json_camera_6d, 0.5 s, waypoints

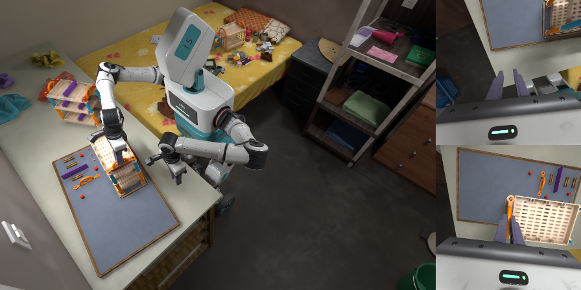R -438 70 1106, -17 67 72, -58 -66 47, 9. L -179 147 1079, -3 60 80, -59 -65 47, 27. Base. Camera 1218, 3 -60 -80
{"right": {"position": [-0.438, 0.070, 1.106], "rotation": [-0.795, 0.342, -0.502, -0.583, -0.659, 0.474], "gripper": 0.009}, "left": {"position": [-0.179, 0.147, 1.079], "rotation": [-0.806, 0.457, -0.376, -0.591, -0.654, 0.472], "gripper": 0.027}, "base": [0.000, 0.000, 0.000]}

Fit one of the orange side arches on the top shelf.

{"right": {"position": [-0.439, 0.077, 1.115], "rotation": [-0.794, 0.342, -0.502, -0.584, -0.659, 0.474], "gripper": 0.000}, "left": {"position": [-0.179, 0.147, 1.079], "rotation": [-0.806, 0.457, -0.376, -0.591, -0.654, 0.472], "gripper": 0.027}, "base": [0.000, 0.000, 0.000]}
